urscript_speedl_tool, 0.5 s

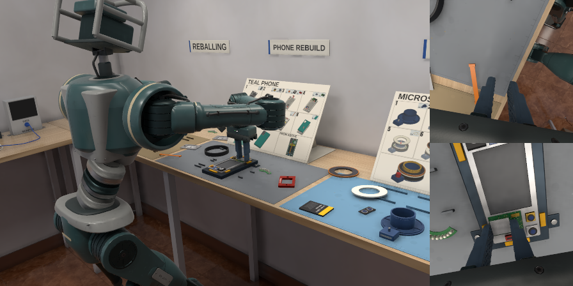R 64 524 1431, 1 100 1, -68 -1 74, 26. L -220 475 1529, 0 100 0, -64 0 -76, 20. Base. Camera 1380, -2 31 95, 100 8 0

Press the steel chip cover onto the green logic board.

speedl(in_tool([0.004, -0.004, 0.026, 0.01, 0.03, 0.00]), a=5) # right
rq_move(255) # right
speedl(in_tool([0.000, 0.000, 0.000, 0.00, 0.00, 0.00]), a=5) # left
rq_move(209) # left
set_base([0.000, 0.000, 0.000])
